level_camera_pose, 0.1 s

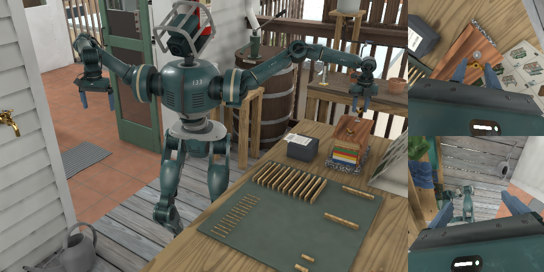R -448 594 1378, 0 100 0, -97 0 23, 110. L 687 699 1517, -1 100 0, 100 1 -3, 39. Base. Camera 920, -1 47 88, 100 3 0
R388649594500600500403500523110 L672675629499600500600501497039 B500500500

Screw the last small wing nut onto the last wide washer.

L672675629499600500600501497029
